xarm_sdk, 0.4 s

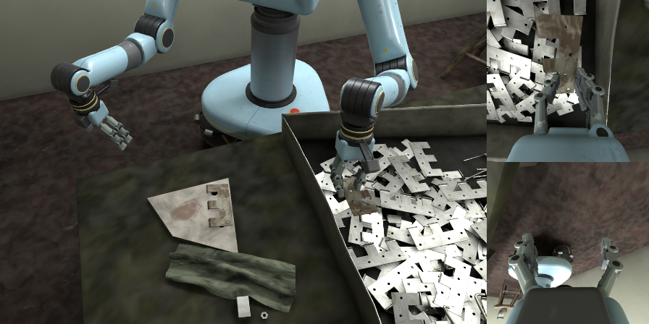R 600 -241 11, -19 0 -98, 0 -100 0, 104. L 530 416 80, 15 12 -98, 52 -85 -3, 27. Camera 1131 456 782, -60 -30 -74, -45 89 0
right.set_servo_cartesian([599.5, -241.1, 10.9, 179.8, 10.9, -0.1])
right.set_gripper_position(850)
left.set_servo_cartesian([529.8, 416.1, 79.7, -178.3, -11.1, 31.3])
left.set_gripper_position(220)

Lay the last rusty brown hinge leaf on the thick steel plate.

right.set_servo_cartesian([599.4, -241.2, 11.0, 179.8, 10.9, -0.1])
left.set_servo_cartesian([537.4, 408.1, 124.9, -181.3, -22.2, 32.4])
left.set_gripper_position(126)
